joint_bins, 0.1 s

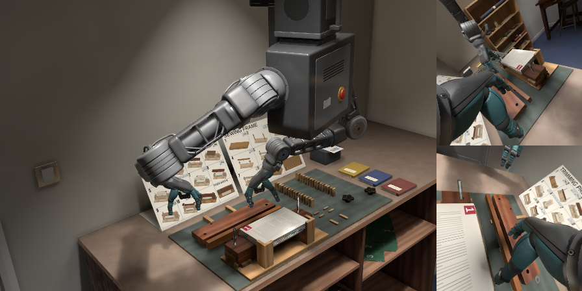R joints -10 30 -61 124 -11 -74 42, 194 -29 146, -21 -10 -97, 88 42 -24, 90, tips 15 -6 125, 24 100 125, 6 99 126, -10 40 66. L joints 43 60 -75 99 103 -69 -99, 361 246 200, 0 0 -100, 58 81 0, 86, tips 15 4 124, 24 -97 125, 6 -97 125, -10 -40 66. Torso joints 756. Base. Camera -661 1316 1059, 57 -72 -39, -80 -60 -6

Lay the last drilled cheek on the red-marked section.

138 145 125 130 150 147 102 239 128 128 128 128 128 128 128 128 128 128 128 128 128 128 128 128 128 128 128 229 128 128 128 128 128 128 128 128 128 128 128 128 128 128 128 128
